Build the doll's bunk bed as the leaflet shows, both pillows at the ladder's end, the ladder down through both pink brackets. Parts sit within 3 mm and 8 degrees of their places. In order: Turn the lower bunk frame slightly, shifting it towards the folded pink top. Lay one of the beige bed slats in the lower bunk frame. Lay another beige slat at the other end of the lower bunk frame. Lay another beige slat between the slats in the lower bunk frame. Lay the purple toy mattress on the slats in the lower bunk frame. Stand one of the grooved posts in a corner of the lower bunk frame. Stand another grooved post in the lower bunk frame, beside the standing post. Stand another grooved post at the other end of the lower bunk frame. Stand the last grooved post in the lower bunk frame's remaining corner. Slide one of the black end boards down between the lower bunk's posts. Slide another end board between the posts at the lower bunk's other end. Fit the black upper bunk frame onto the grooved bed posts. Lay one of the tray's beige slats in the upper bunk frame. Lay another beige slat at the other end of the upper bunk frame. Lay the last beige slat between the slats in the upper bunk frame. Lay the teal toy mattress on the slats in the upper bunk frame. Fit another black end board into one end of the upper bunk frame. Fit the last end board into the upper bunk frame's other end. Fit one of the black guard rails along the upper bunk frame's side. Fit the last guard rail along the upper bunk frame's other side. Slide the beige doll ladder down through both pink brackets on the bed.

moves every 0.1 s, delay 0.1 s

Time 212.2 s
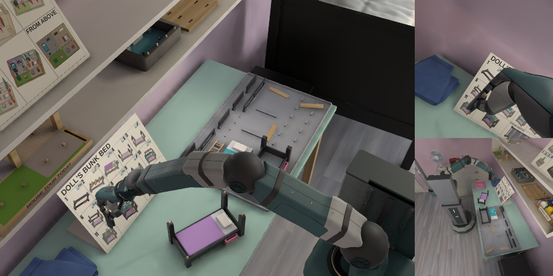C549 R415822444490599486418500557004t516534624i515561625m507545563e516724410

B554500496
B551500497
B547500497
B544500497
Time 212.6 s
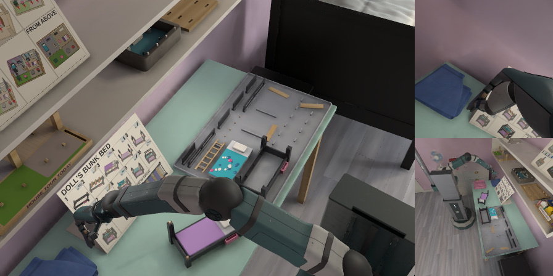C549 R402822427490599486418500557004t516534624i515561625m507545563e502724393

B540500498
B535500498
B531500498
B527500499
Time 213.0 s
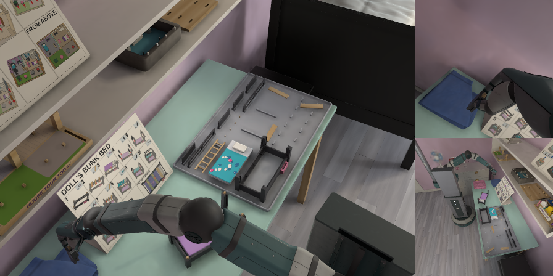C549 R393822416490599486419500558004t516534624i515561625m507545563e493724381

B522500499
B518500499
R501500501t500515495i503484495 B513500499
B508500500
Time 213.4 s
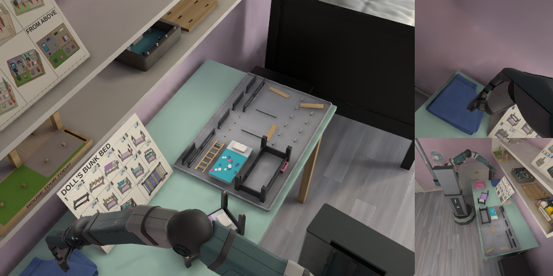C549 R388822410490599486419500558004t516534624i516561625m507545563e488724375

B504500501
hold
hold
hold
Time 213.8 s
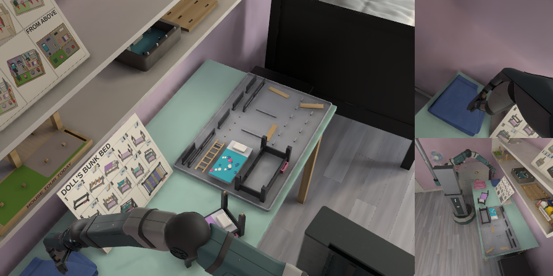C549 R387822409490599486419500558004t515534624i516561626m507545563e487724374

R507501502503495495500
R513502503506489491500
R516502504507487490500
R516503504506486489500
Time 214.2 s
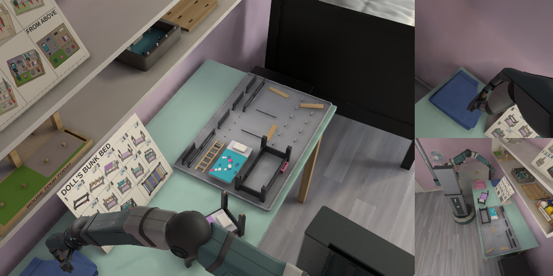C549 R392823411502600492412505547004t514534624i516561626m507545563e488723375

R516503503505486489500
R516503504505486489500t503515495i502484494
R516503504505486490500
R517504505504486490500
